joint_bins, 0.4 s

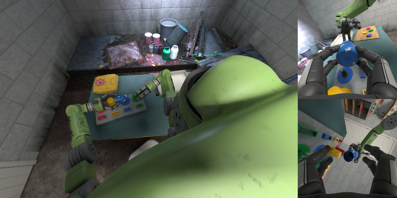R joints 35 -16 79 16 130 -156 -70, 430 -200 176, 5 95 -32, -39 31 87, 83, tips 19 -50 146, 18 50 147, -18 50 146, -18 -49 147. L joints -3 5 48 28 120 -122 11, 492 -64 188, -22 -96 -19, -91 27 -33, 35, tips 19 26 146, 18 -26 146, -18 -25 146, -18 25 146. Torso joints 794. Base. Head -37 60. Camera 86 -41 803, 39 -30 -87, -60 -80 0

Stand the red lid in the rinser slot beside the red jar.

143 122 136 133 74 118 125 170 128 128 128 128 128 128 128 128 128 128 128 128 118 127 136 144 86 138 143 40 128 129 128 128 128 128 129 127 129 129 128 128 129 128 128 128 128 128
